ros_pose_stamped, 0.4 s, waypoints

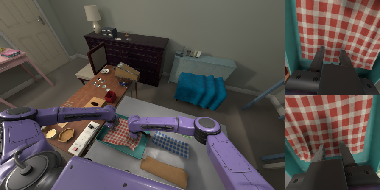R 343 113 18, 0 0 -100, 99 -13 0, 42. L 372 290 19, 0 0 -100, -99 13 0, 42. Base. Camera 126 19 729, 64 15 -75, 23 -97 0
right_pose: {position: {x: 0.3435, y: 0.1134, z: 0.0184}, orientation: {x: 0.751, y: 0.661, z: 0.000, w: 0.001}}
right_gripper: {position: 0.0417}
left_pose: {position: {x: 0.3718, y: 0.2903, z: 0.0189}, orientation: {x: -0.661, y: 0.751, z: -0.001, w: 0.002}}
left_gripper: {position: 0.0425}
base: {forward: 0.0000, left: 0.0000, turn_left: 0.000}

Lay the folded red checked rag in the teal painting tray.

right_pose: {position: {x: 0.3437, y: 0.1126, z: 0.0156}, orientation: {x: 0.750, y: 0.661, z: 0.001, w: 0.001}}
right_gripper: {position: 0.0356}
left_pose: {position: {x: 0.3721, y: 0.2896, z: 0.0134}, orientation: {x: -0.661, y: 0.750, z: -0.002, w: 0.002}}
left_gripper: {position: 0.0364}
base: {forward: 0.0000, left: 0.0000, turn_left: 0.001}
